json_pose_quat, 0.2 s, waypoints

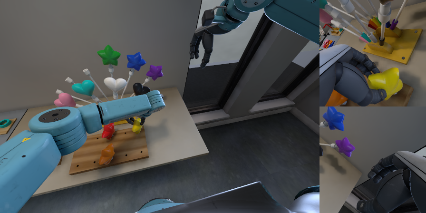R 488 -242 422, 1 0 -100, 100 0 1, 49, tips 15 15 124, 24 79 125, 6 79 125. L 501 16 105, 0 0 -100, -47 -88 0, 30, tips 16 -24 124, 24 -69 126, 6 -69 125. Base. Head -13 48. Camera 124 -18 626, 65 -15 -74, -23 -97 0
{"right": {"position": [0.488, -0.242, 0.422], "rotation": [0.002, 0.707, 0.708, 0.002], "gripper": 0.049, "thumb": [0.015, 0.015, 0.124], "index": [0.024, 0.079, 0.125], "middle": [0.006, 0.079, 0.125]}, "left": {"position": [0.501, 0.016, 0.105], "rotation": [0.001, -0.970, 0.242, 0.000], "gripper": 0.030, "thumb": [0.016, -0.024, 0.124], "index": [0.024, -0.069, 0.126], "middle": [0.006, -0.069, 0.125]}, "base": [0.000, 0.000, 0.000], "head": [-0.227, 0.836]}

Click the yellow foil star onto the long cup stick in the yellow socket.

{"right": {"gripper": 0.050, "thumb": [0.015, 0.014, 0.124], "index": [0.024, 0.078, 0.125]}, "left": {"position": [0.501, 0.016, 0.122], "gripper": 0.015, "thumb": [0.016, -0.038, 0.121], "index": [0.023, -0.062, 0.124], "middle": [0.006, -0.061, 0.123]}, "base": [0.000, 0.001, 0.000]}
